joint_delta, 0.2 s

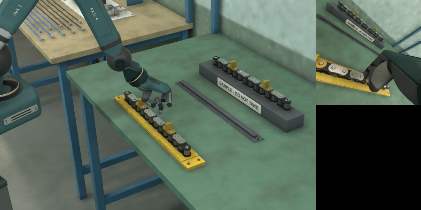R joints 36 30 129 -17 0, 453 -268 93, 0 0 -100, 81 -59 0, 0, tips 21 44 80, 17 49 125, 6 43 74. Torso joints 743. Base. Camera -559 -1305 950, 60 62 -50, 70 -72 -5

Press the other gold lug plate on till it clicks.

R508491497511498500t500500500i500498500m500500501 B500500500
